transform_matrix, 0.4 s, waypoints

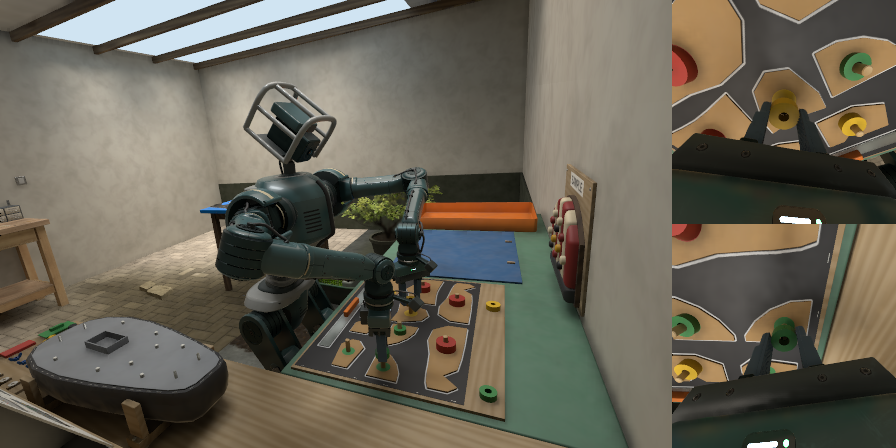R 389 -246 58, 0 0 -100, 27 -96 0, 33. L 391 13 60, -1 1 -100, -70 -71 0, 37. Base. Camera 637 -907 559, -44 86 -25, 90 43 -10
right matrix: 0.964 0.266 -0.001 0.389 0.266 -0.964 -0.003 -0.246 -0.002 0.003 -1.000 0.058; gripper: 0.033
left matrix: 0.712 -0.702 -0.014 0.391 -0.702 -0.713 0.007 0.013 -0.015 0.005 -1.000 0.060; gripper: 0.037
base: 0.000 0.000 0.000

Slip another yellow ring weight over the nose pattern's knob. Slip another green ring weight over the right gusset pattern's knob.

right matrix: 0.963 0.268 -0.002 0.389 0.268 -0.963 -0.002 -0.247 -0.002 0.002 -1.000 0.047; gripper: 0.021
left matrix: 0.713 -0.702 -0.013 0.391 -0.702 -0.713 0.007 0.013 -0.014 0.004 -1.000 0.051; gripper: 0.027
